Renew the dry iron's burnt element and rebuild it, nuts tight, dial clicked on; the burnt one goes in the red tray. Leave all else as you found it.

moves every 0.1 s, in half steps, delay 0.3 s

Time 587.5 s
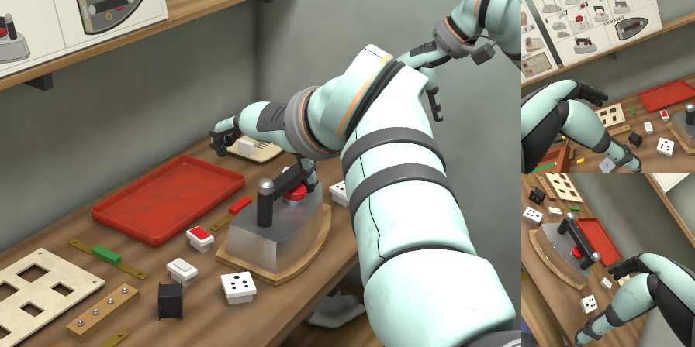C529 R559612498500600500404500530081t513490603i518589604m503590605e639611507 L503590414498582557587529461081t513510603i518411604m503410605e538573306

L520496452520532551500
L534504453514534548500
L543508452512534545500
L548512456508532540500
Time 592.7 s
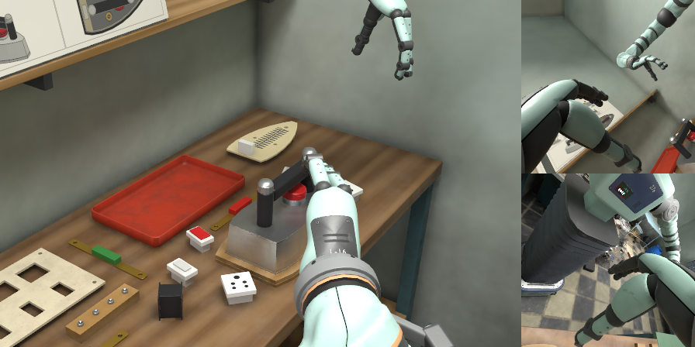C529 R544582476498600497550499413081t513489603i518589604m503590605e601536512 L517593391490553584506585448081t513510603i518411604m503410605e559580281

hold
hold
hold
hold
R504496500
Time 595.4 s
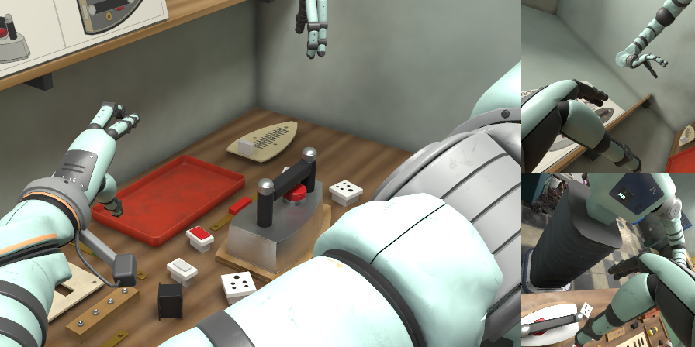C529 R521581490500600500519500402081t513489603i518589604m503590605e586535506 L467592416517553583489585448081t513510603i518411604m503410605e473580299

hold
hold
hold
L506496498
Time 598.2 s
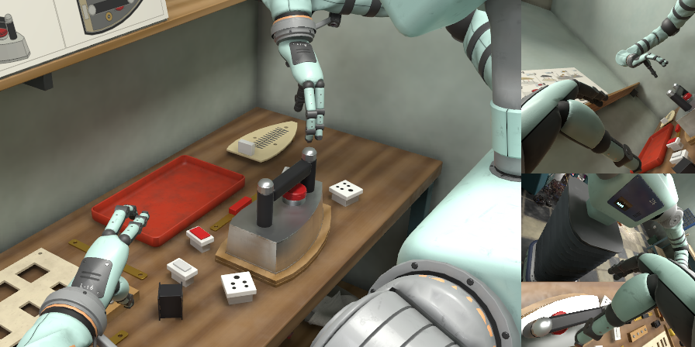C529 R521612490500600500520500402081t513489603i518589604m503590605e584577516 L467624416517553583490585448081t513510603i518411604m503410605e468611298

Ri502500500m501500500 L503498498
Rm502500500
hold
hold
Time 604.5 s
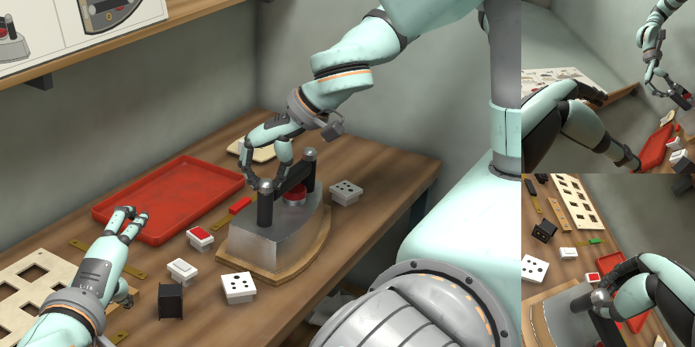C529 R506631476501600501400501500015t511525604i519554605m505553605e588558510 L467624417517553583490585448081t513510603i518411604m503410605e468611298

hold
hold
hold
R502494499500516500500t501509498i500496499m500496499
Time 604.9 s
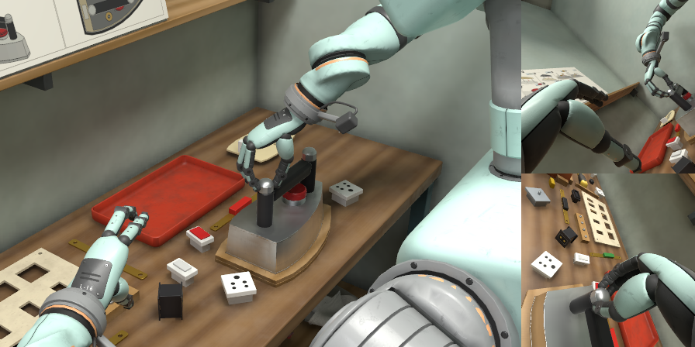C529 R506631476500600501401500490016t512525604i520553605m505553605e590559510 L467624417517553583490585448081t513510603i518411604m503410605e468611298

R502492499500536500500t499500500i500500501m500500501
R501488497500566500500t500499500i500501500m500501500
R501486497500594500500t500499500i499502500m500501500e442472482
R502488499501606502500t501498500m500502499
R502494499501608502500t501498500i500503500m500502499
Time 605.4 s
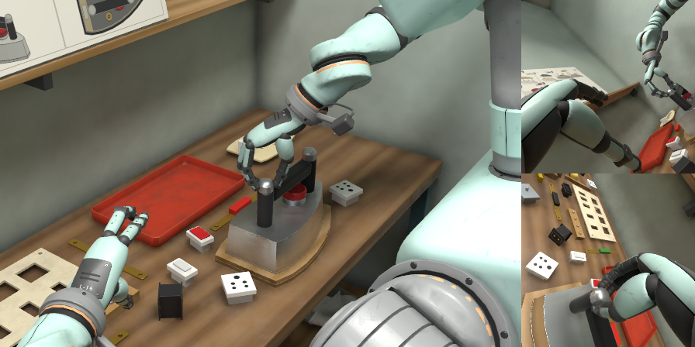C529 R506631476501600500400501510018t511524605i520554605m505554606e586558509 L467624417517553583490585448081t513510603i518411604m503410605e468611298

R501496497503608501500t501495500i500504500m500505500
R502498499502608499500
R503498501502608499500
R504498500502608499500i501501500m500502500
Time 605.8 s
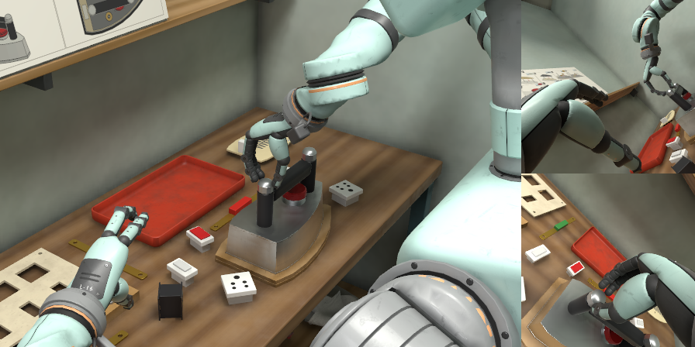C529 R506629476500600499437500577022t512522605i519557605m505556605e568552502 L467624416517553583490585448081t513510603i518411604m503410605e468611298

R503498498502606499500
R503498498500606500500
R504498500500606500500
R503498501500606500500
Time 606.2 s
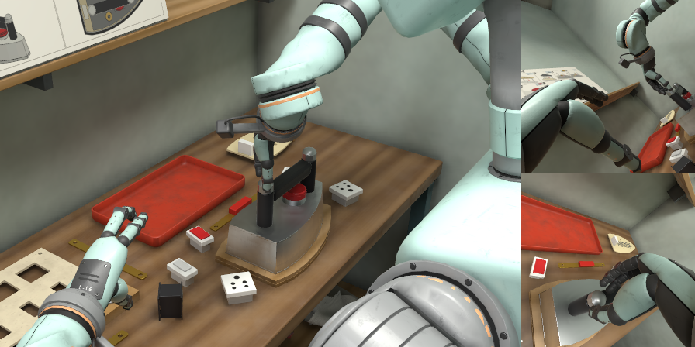C529 R506629476499600500513500599029t512518605i520559605m505560606e552552493 L467624416517553583490585448081t513510603i518411604m503410605e468611298

R503498501500606500500
R503498501500606500500
R503498501498606501500
R503498501498606501500
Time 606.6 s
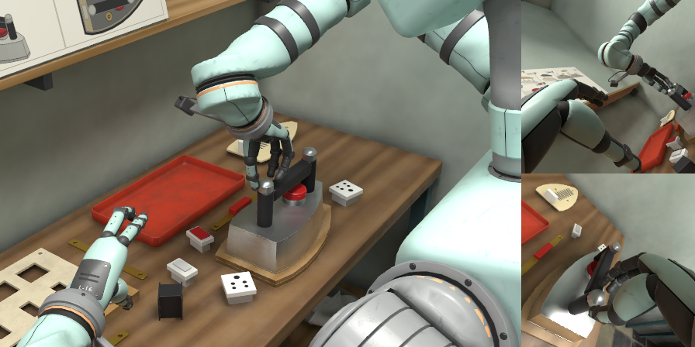C529 R506629475499600501581500558029t512518605i520560605m505560606e546559493 L467624416517553583490585448081t513510603i518411604m503410605e468611298

R504498500500604500500
R506500501500604500500
R504500502498606501500
R504498502499606503500
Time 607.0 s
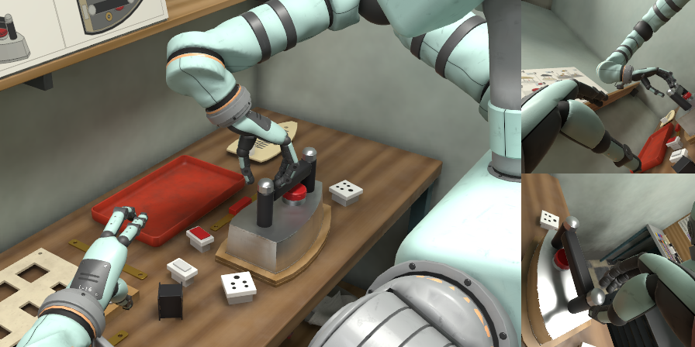C529 R506629475500600501598500481029t512518605i520560605m505560606e549570500 L467624416517553583490585448081t513510603i518411604m503410605e468611298

R503498501499606503500
R503498501499606503500
R504504500499608503500
R503510498499600503500
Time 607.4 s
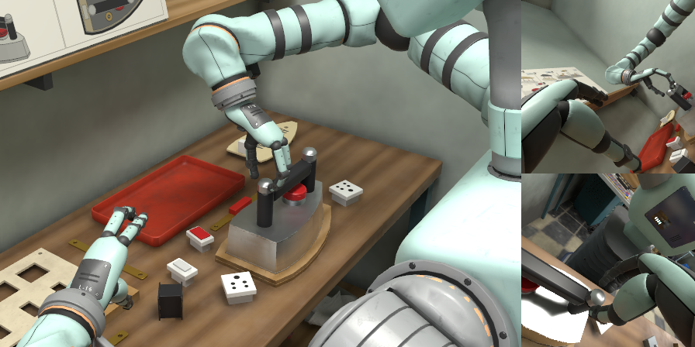C529 R506629476500600501555501416029t512518605i520560605m505560606e563582511 L467624417517553583490585448081t513510603i518411604m503410605e468611298

R502506499498562504500
R502498499498522504500
hold
hold
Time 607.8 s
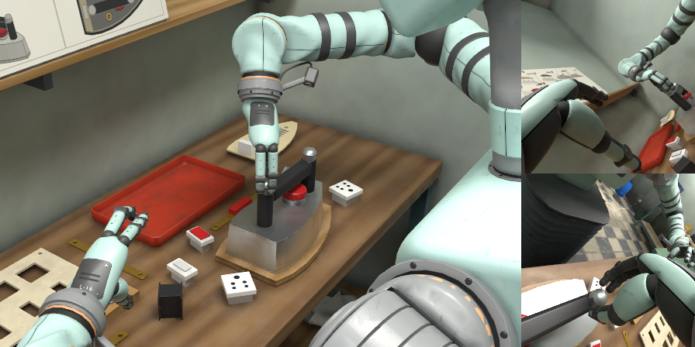C529 R506631476501600501483501402029t512518605i520560605m505560606e578587516 L467624417517553583490585448081t513510603i518411604m503410605e468611298

R502500499500496500500t500504500i500498500m500497500
R502500499500494500500t500506500i500495500m500495500
R502498499500490500500m500494500
R502496499501486502500t500505500i500495500m500494500
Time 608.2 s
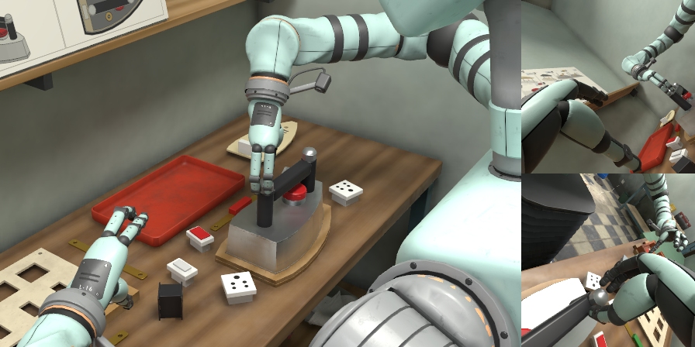C529 R506631476500600500479500402029t512518605i520560605m505560606e579588516 L467624417517553583490585448081t513510603i518411604m503410605e468611298

R501496497501474502500t500501500i500499500m500499500
R502498499500456500500t501506499i499499500m500498499
R502498499502426499500t501512497i499496499m500496498
R502496499502400499500t502516495i499493498m500493497
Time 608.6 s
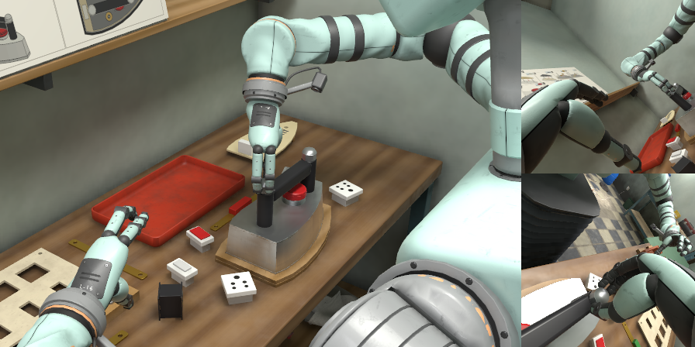C529 R506631476500600500492500400019t512522605i520554605m505554606e576587515 L467624417517553583490585448081t513510603i518411604m503410605e468611298

R501496497502388499500m500494497
R502496496500384500500t501515495i499490497m500492497
R503496498502384499500
R503496498503386501500t500515495
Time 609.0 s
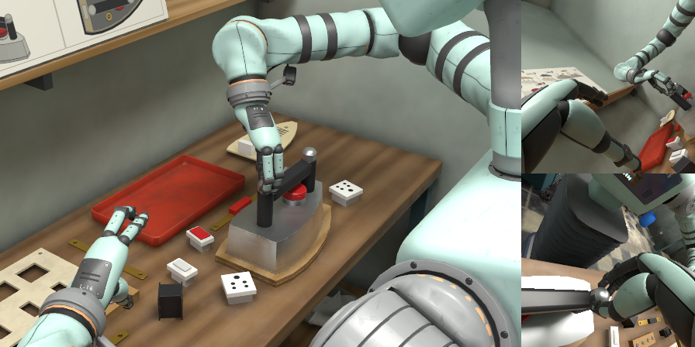C529 R506631476500600500547500412016t513526604i520555605m505553605e560582510 L467625417517553583490585448081t513510603i518411604m503410605e468611298

R503496498503386501500
R503496501502384499500
R503496501502384499500
R503496501503386501500
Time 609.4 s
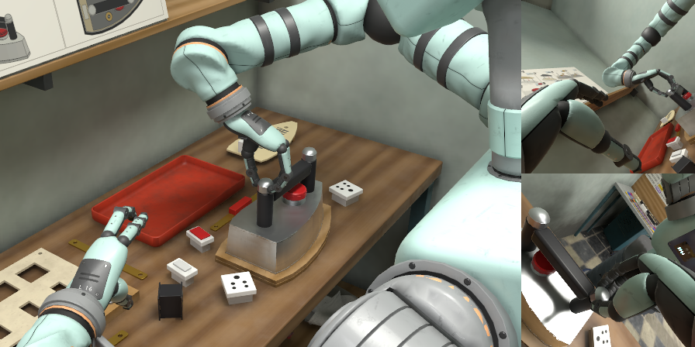C529 R506631475499600500598501479016t514525604i521554605m505553605e548569499 L467624416517553583490585448081t513510603i518411604m503410605e468611298

R503496501501386502500
R501496502500384500500
R501496502500386500500
R501496502500386500500
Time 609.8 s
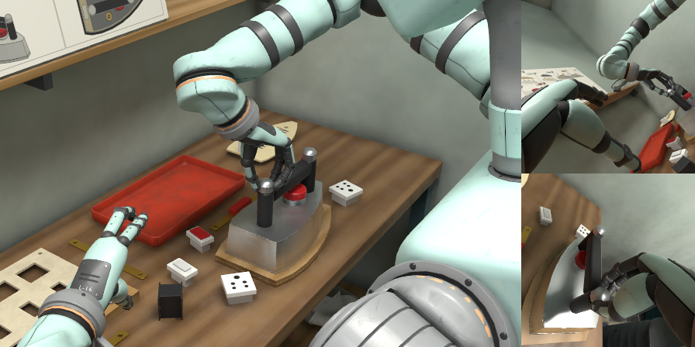C529 R506631475500600500579500561016t513526604i521554605m505553605e546558492 L467624416517553583490585448081t513510603i518411604m503410605e468611298

R501496502500386500500
R502496499500388500500
R502496499498388501500
R502496499498386501500
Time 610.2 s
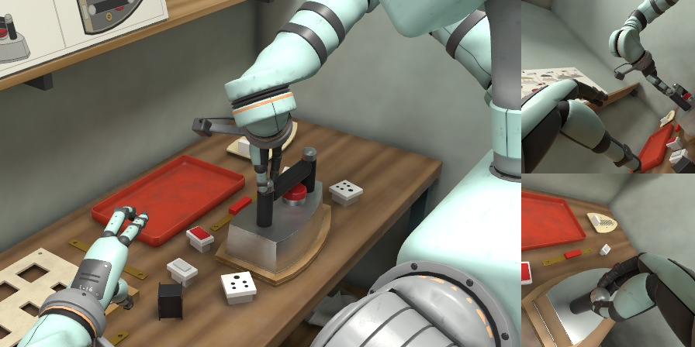C529 R506631476500600500503500600016t512525604i521554605m505553605e556551495 L467624416517553583490585448081t513510603i518411604m503410605e468611298

R502496499500388500500
R502496499500388500500
R502496499497386499500
R502496499497394499500
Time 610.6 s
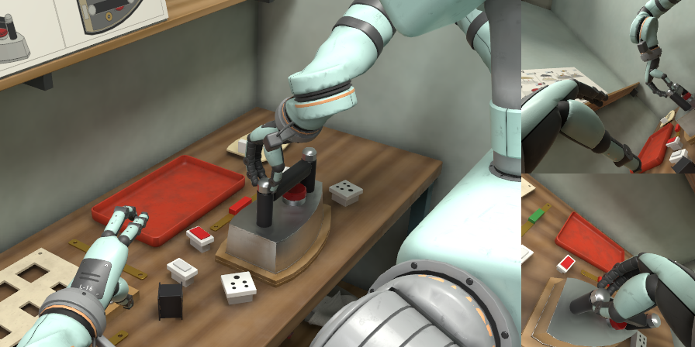C529 R506631476500600501426500567016t512525604i521553605m505553605e575553505 L467624417517553583490585448081t513510603i518411604m503410605e468611298

R502494499498436501500
R501494497498478501500
R501496497
R501496497498502501500
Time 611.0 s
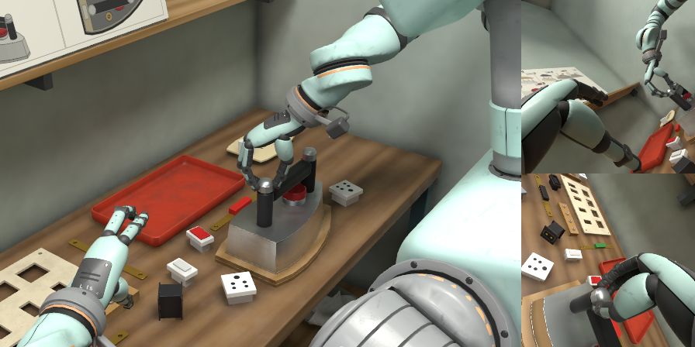C529 R506631476500600501400500494016t512525604i521553605m505553605e589558510 L467624417517553583490585448081t513510603i518411604m503410605e468611298

hold
hold
R501494497500516500500t502512496i499494498m500495498
R501492497500536500500t501504499i499498499m500498499
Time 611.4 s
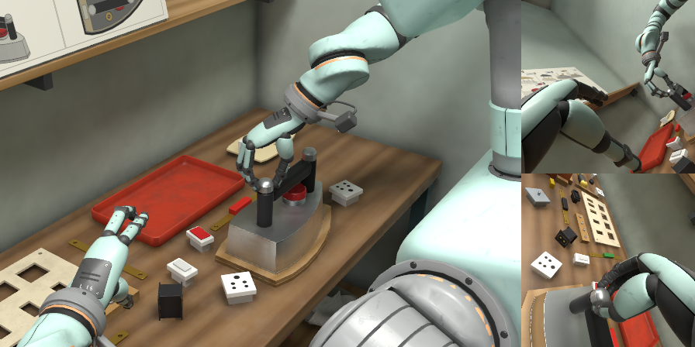C529 R506631476500600500400500490016t512525604i521553605m505553605e590558510 L467624417517553583490585448081t513510603i518411604m503410605e468611298

R501488497499566498500t500499500i500501500m500501500
R502484499500594500500i500502500m500501500
R501486497501608502500t501499500i500502500m500502500e416464468
R501494497501610502500t501498500i500503500m500502500
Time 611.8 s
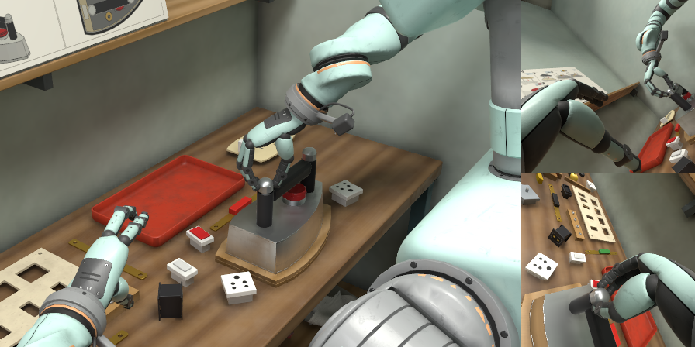C529 R506631476500600500400500509017t511524604i521554605m505553605e587557509 L467624417517553583490585448081t513510603i518411604m503410605e468611298

R500496500502610499500t501495500i500505500m500505500
R501498502502610499500m500505500
R503498501502610499500
R503498498503608501500
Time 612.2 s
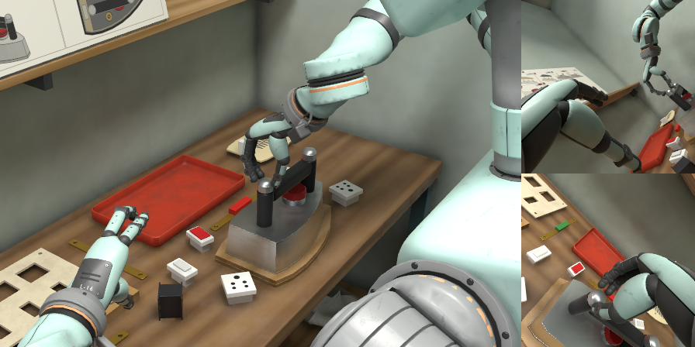C529 R506629475500600499436500577021t512522604i521556605m505556605e568551502 L467624416517553583490585448081t513510603i518411604m503410605e468611298

R503496498503608501500
R504496500502610499500
R503498501500608500500i499500500
R503500501500606500500
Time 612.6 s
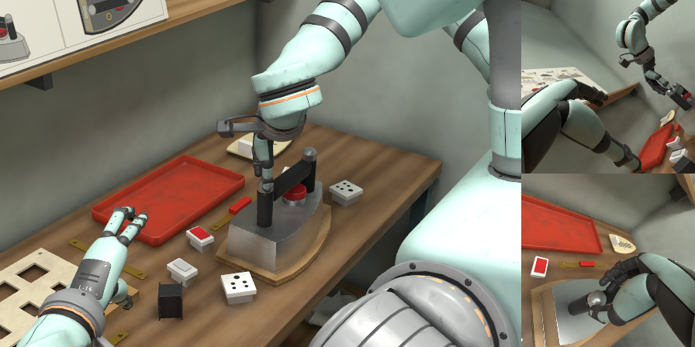C529 R506629475499600500512500599029t512519604i521560605m505560605e552551493 L467624416517553583490585448081t513510603i518411604m503410605e468611298

R503498501500606500500
R504498500500606500500
R504498500500606500500
R503498501500606500500
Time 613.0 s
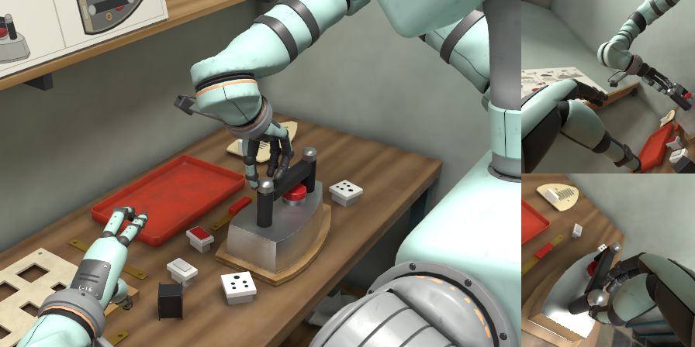C529 R506629475500600500581500559029t512518604i520560605m505560605e546558492 L467624416517553583490585448081t513510603i518411604m503410605e468611298

R503498501500606500500
R504498502498606501500
R504498502499606503500e552566552
R504498502501606502500
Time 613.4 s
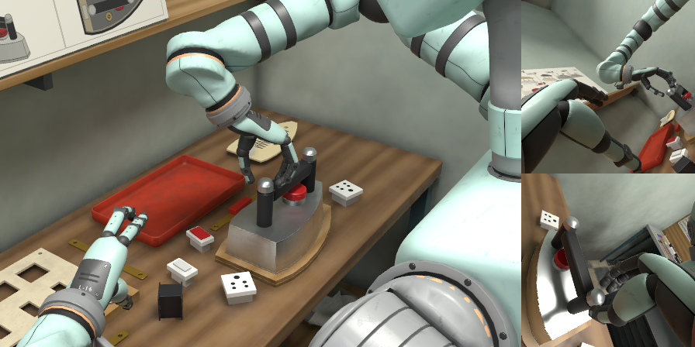C529 R505629475500600501598500481029t512518604i520560605m505560605e549569500 L467624416517553583490585448081t513510603i518411604m503410605e468611298

R504498500498606501500
R504500500498606501500
R503504501499606503500
R502508499499600503500
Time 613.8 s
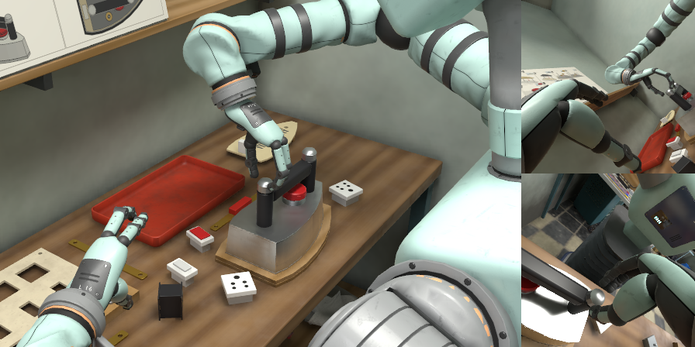C529 R506629476500600501554501416029t512518604i520560605m505560605e563582511 L467624417517553583490585448081t513510603i518411604m503410605e468611298

R503506498498562504500
hold
hold
R499496498500500500500
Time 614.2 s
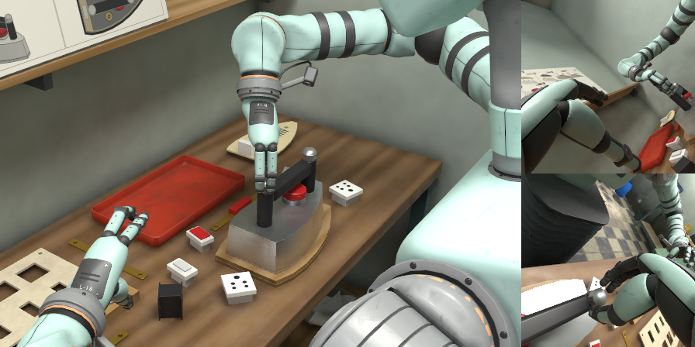C529 R506631476500600500480500402029t512518604i520560605m505560605e578587516 L467624417517553583490585448081t513510603i518411604m503410605e468611298

hold
hold
hold
hold
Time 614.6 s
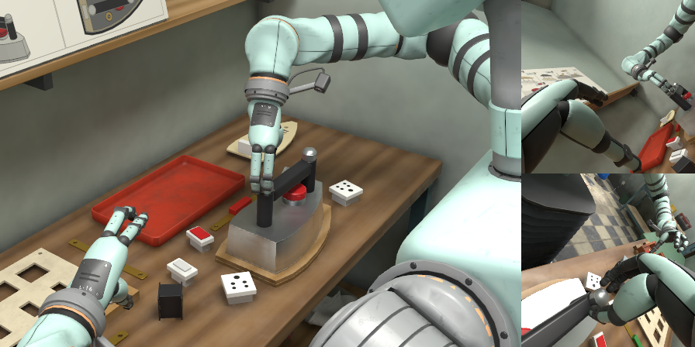C529 R506631475500600500479500402029t512518604i520560605m505560605e578587516 L467624417517553583490585448081t513510603i518411604m503410605e468611298

R502498499501498502500t500505500i500496500m500495500
R502500499501496502500
R502498499500492500500m500495500
R503498501500484500500t500499500i500496500m500495500
R502498499500472500500i500496500
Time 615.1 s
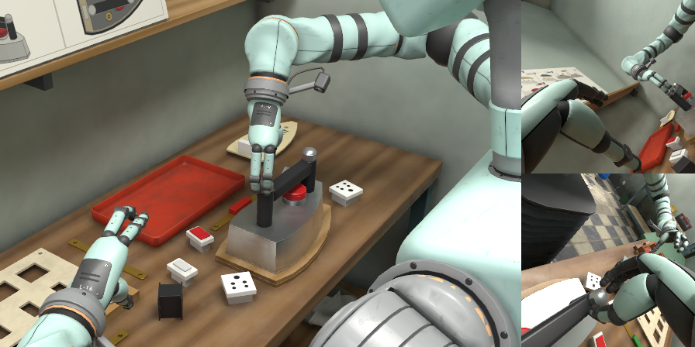C529 R506631475500600500480500402024t512521604i520557605m505557605e578587516 L467624417517553583490585448081t513510603i518411604m503410605e468611298

R503498498500456500500
R502498499502426499500t501504499i500500499m500499499
R502498499502400499500t501511498i500498499m500496498
R502496499500390500500t502516496i499494498m500494497
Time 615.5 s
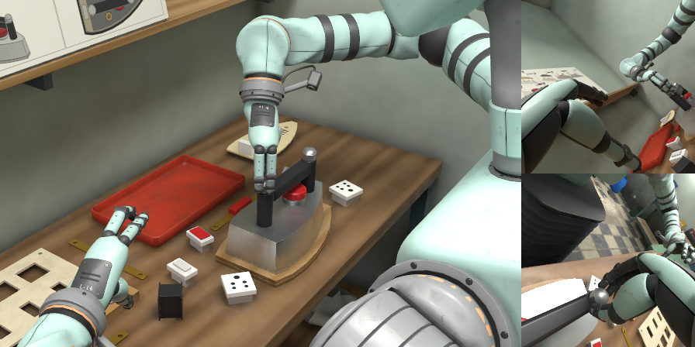C529 R506631475500600500502500400020t512521604i520554605m505553606e573587515 L467624417517553583490585448081t513510603i518411604m503410605e468611298

R503496501500386500500t501515496m500493497
R503496498503384501500i499492498m500492497
R503496498503386501500
R503496501502386499500
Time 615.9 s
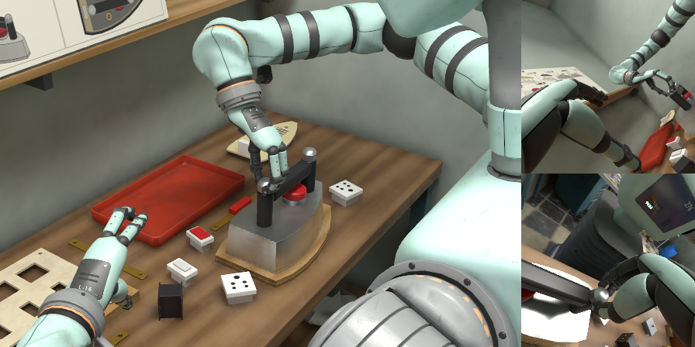C529 R506631475500600499573500432016t513525604i520555605m505553605e556579507 L467625417517553583490585448081t513510603i518411604m503410605e468611298

R503496501503384501500t500514496
R503496501501384502500
R503496501500386500500
R501496502500386500500
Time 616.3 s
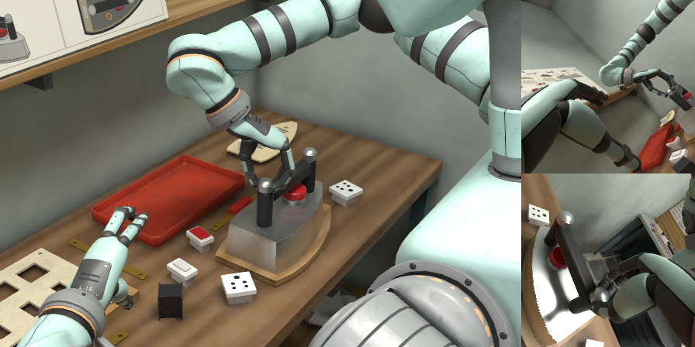C529 R506631475500600500599500512016t513525604i520554605m505553605e546566497 L467624416517553583490585448081t513510603i518411604m503410605e468611298

R501496502500384500500
R503496501501386502500
R502496499501386502500
R500496500500386500500
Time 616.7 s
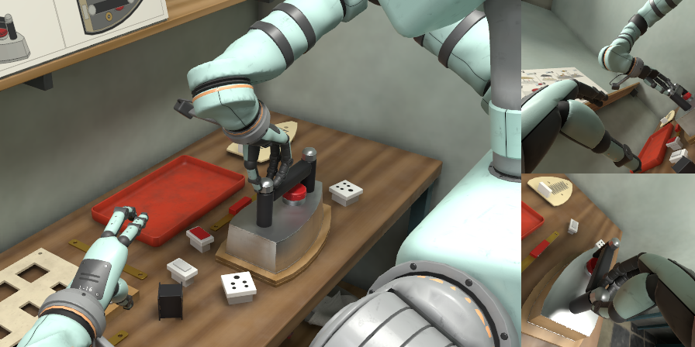C529 R506631475500600500555500584016t512525604i520554605m505553605e548555492 L467624416517553583490585448081t513510603i518411604m503410605e468611298

R502496499499388498500
R502496499500388500500
R502496499498388501500
R502496499497388499500
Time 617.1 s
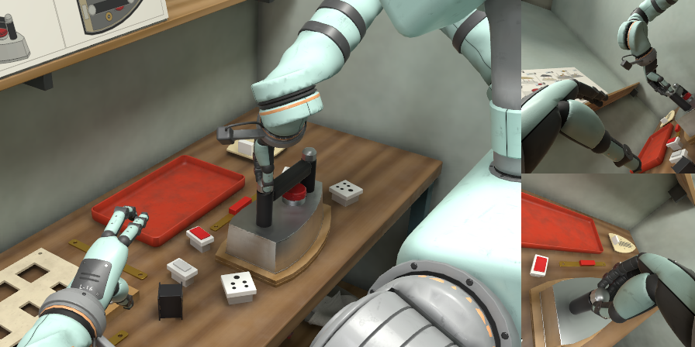C529 R506631476500600501471499596016t512525604i520554605m505553605e560550497 L467624417517553583490585448081t513510603i518411604m503410605e468611298

R502496499499386498500
R503496498500386500500
R502496496498394501500
R501496497498436501500
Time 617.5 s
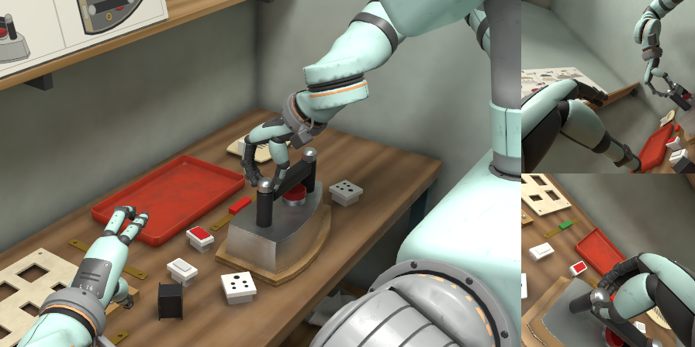C529 R506631476501600501408500540016t512525604i520554605m505553605e581555507 L467624417517553583490585448081t513510603i518411604m503410605e468611298

R502494499498480501500t503514496m500491496
Rt503511497i499495499m500493497
R501496497t503513496i499494498m500492496
Rt502511497i499495499m500494498
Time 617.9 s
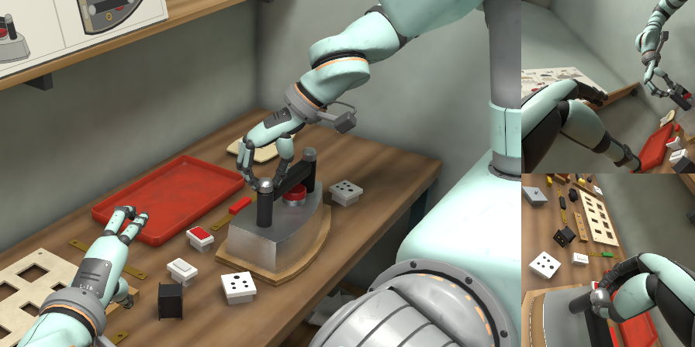C529 R506631476500600501400500490016t512525604i520554605m505553605e590558510 L467624417517553583490585448081t513510603i518411604m503410605e468611298

R502494496500516500500t500504499i500498499m500498499
R502492496500536500500t499500500i500501500m500501500
R502488496500566500500t500499500i500501500m500501500e469484491
R501486497500594500500t501498500i500502500m500502500e441472481
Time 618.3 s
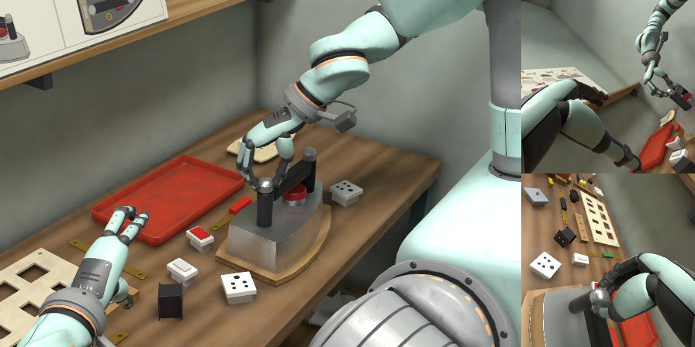C529 R506631476500600501400500495017t512524604i520554605m505553605e589558510 L467624417517553583490585448081t513510603i518411604m503410605e468611298

R502488499500606500500t501497500i500502500m500502500e417468470
R500494500501608502500t500496500i500504500m500505500e403470459
R500498500501610502500
R502498499502610499500
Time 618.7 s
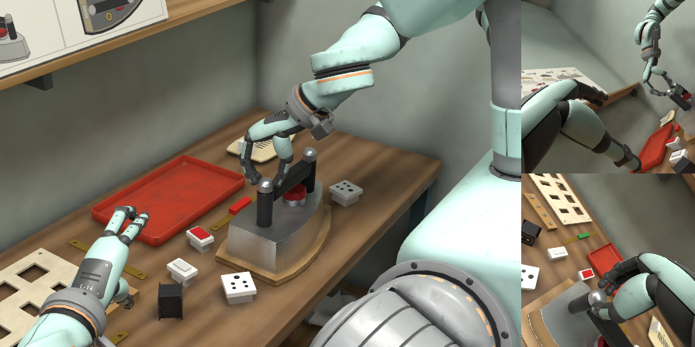C529 R506629475500600500416501554021t512522604i521556605m505556606e579553506 L467624416517553583490585448081t513510603i518411604m503410605e468611298

R502496499502610499500t500498500
R503496498503608501500i499501500
R504498500502608499500
R504498500502610499500
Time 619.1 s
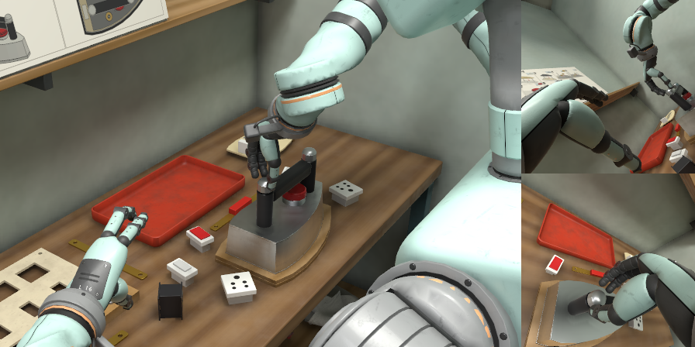C529 R506629476500600499482501598028t512519604i521559605m505560606e559550496 L467624417517553583490585448081t513510603i518411604m503410605e468611298

R503498501500608500500
R503498501500606500500
R503498501500606500500
R502498499500606500500
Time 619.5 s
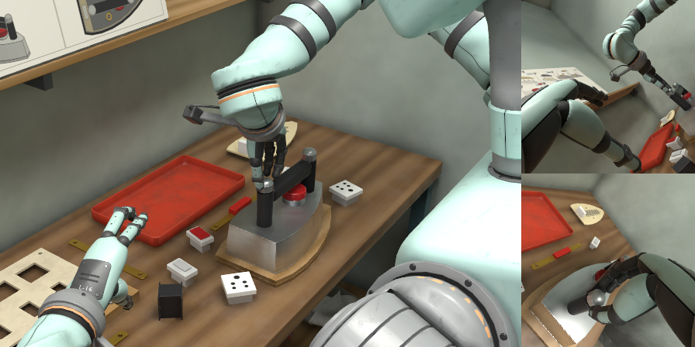C529 R506629475499600500560500580029t512518604i520560605m505560606e548554491 L467624416517553583490585448081t513510603i518411604m503410605e468611298

R503498501500606500500
R503498501500604500500
R504498500500604500500
R506498501498606501500
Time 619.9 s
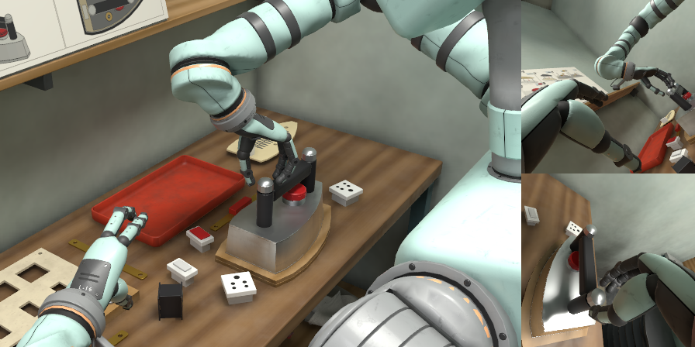C529 R505629475500600500599500511029t512518604i520560605m505560606e546563495 L467624416517553583490585448081t513510603i518411604m503410605e468611298

R504498502499606503500
R504498502501606502500
R504498500498606501500
R503500501498606501500e578550541
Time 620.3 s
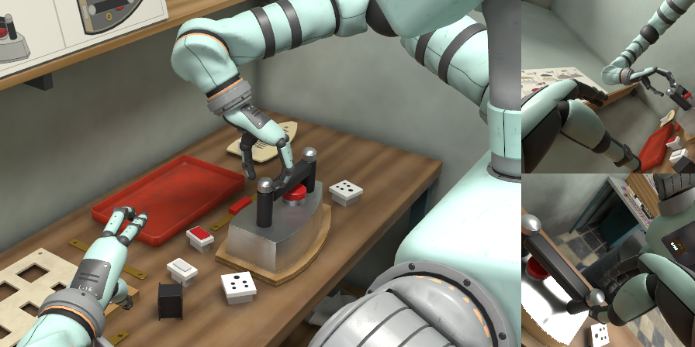C529 R506629475500600501577501436029t512518604i520560605m505560606e555574505 L467624416517553583490585448081t513510603i518411604m503410605e468611298

R503506501499608503500
R503508498499600503500
R503504498498562504500
hold
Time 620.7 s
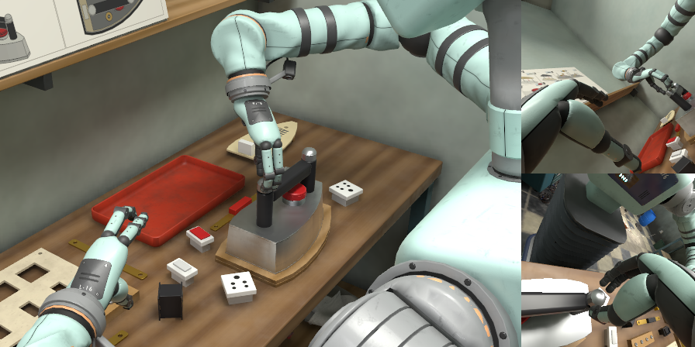C529 R506630476501600501506501400029t512518604i520560605m505560606e572584514 L467624417517553583490585448081t513510603i518411604m503410605e468611298

hold
hold
R502498499500498500500t501503500i500498500m500496499
R502498499500496500500t501505500i500496500m500494499
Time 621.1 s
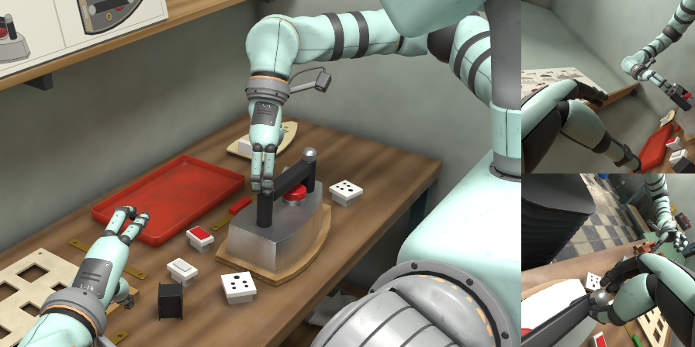C529 R506631475500600500479500402029t512518604i520560605m505560606e579586516 L467624417517553583490585448081t513510603i518411604m503410605e468611298

R502498499500492500500
R502498499501486502500t500504500i500496500m500495500
R502498499501472502500t500499500i500496500m500496500
R502498499500454500500i500496500
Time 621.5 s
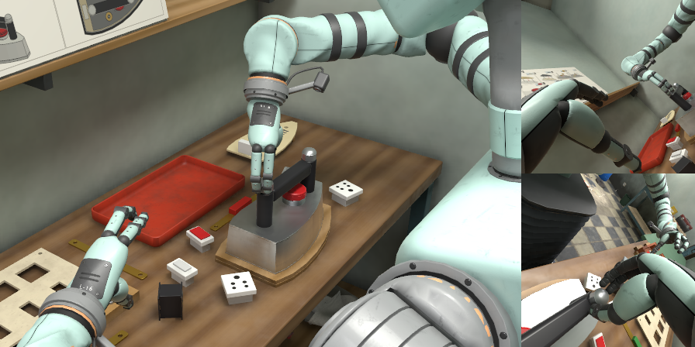C529 R506631475500600500482500402022t513522604i520557605m505555605e578586516 L467624417517553583490585448081t513510603i518411604m503410605e468611298

R502498499502426499500t500503499i500500499m500499499
R502498499502400499500t501509498i500497499m500497499
R502496499500388500500t501514496i499495498m500495497
R502496499500386500500t501515496i499493498m500493497
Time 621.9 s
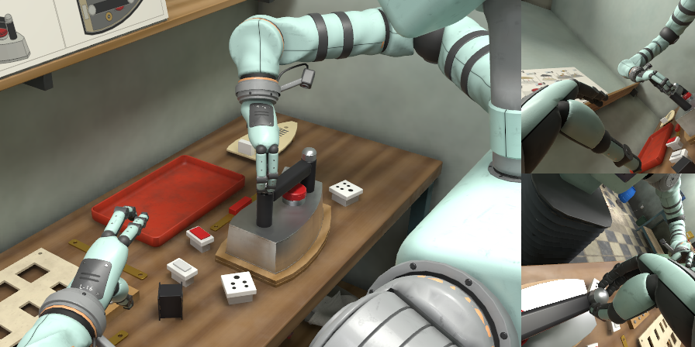C529 R506631475500600500519500402020t513522604i520555605m505553605e569585514 L467624416517553583490585448081t513510603i518411604m503410605e468611298

R503496498503386501500i499492498
R504496500503386501500
R503496501503386501500
R503496501503386501500
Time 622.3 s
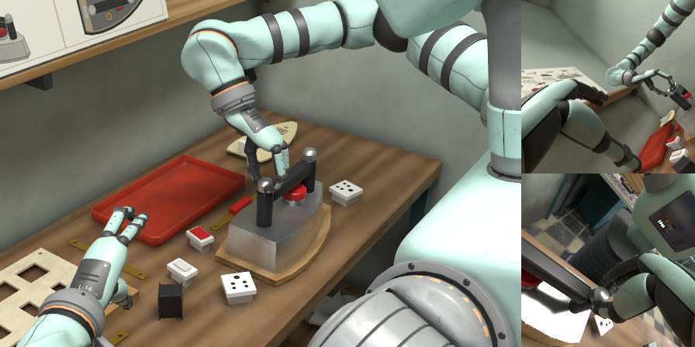C529 R506631475499600500586500449016t514525604i520555605m505553605e553575504 L467624417517553583490585448081t513510603i518411604m503410605e468611298

R503496501502384499500t500512497
R501496502502384499500t500513496
R501496502500386500500
R501496502500386500500m500492497
